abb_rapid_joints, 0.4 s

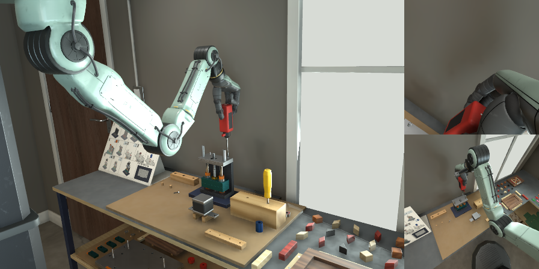R joints -9 40 99 -2 -102 1, 737 122 369, 2 -1 -100, 99 12 1, 36, tips 18 27 148, 31 81 150, 8 82 150, -14 52 67. Torso joints 734. Base. Camera -233 -786 641, 66 71 -26, 72 -69 -6
MoveAbsJ [-9.4,40.2,99.2,-1.9,-101.6,1.2], vmax, fine, tool0;
g_MoveTo 35.7;
Set_thumb [18.4,26.9,148.4];
Set_index [31.4,81.1,149.6];
Set_middle [8.0,82.4,149.7];
Set_ring [-14.2,52.2,67.4];
Set_torso [734.1];
Set_base [0.0,0.0,0.0];

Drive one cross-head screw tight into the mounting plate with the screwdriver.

MoveAbsJ [-9.4,39.8,99.0,-2.1,-101.1,1.4], vmax, fine, tool0;
g_MoveTo 21.1;
Set_thumb [25.0,59.2,138.3];
Set_index [28.9,66.4,145.4];
Set_middle [7.2,66.5,144.6];
Set_ring [-14.3,52.3,67.4];
